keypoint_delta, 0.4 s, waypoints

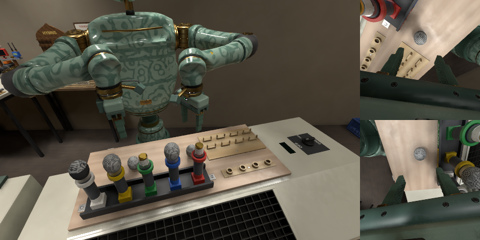R -204 322 419, 0 100 0, 35 0 -94, 63. L 29 349 472, 0 100 0, -63 0 78, 63. Base. Camera 523, -2 58 82, 100 4 0

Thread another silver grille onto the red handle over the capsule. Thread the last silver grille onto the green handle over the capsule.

R503553500478501488521501512 L502584503487499489512500515 B500500500
